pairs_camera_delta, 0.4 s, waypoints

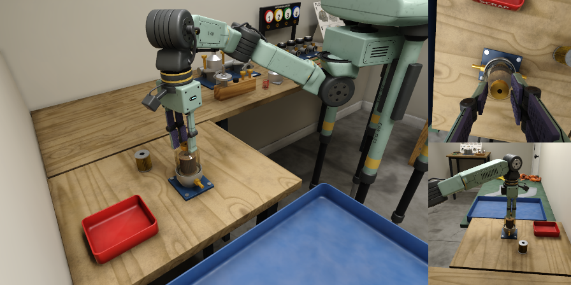R -67 -2 620, 5 84 54, -74 -34 58, 33. Base. Camera 463, -5 -84 -54

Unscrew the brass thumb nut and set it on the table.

position x=+0 y=+0 z=+1 rotation rx=+2.5 ry=+43.6 rz=+28.5
